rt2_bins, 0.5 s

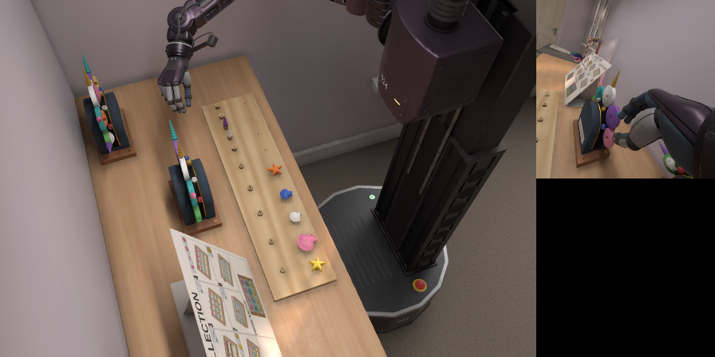R 544 -224 217, 0 51 -86, 64 66 39, 22, tips 12 22 105, 20 57 105, 6 57 105, -8 34 56, -17 33 50. Base. Camera 641 646 1215, -18 -51 -84, -94 34 0

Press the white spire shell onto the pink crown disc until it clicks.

0 71 119 66 68 123 148 185 128 128 128 128 128 128 128 128 128 128 128 128 128 128 128 128 128 128
